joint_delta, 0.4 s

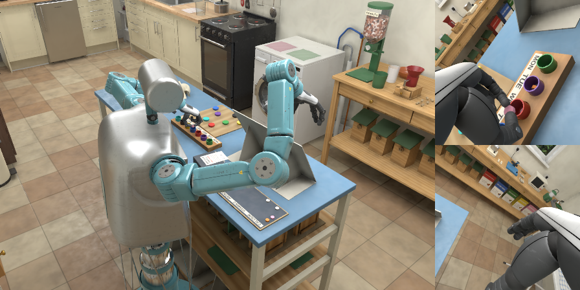R joints 114 38 -55 89 75 -113 44, 489 -231 487, 0 0 -100, 100 0 0, 96, tips 15 -12 123, 21 106 124, 4 106 125. L joints 80 107 -99 106 97 -30 -14, 347 541 83, 0 0 -100, -99 12 0, 4, tips 18 -33 106, 18 -59 108, 7 -44 65. Torso joints 368. Base. Camera -134 -1122 1090, 29 79 -55, 94 -35 0

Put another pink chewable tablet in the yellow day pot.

L514471464379614506380496t500498499i501505497m500500500 B500500500
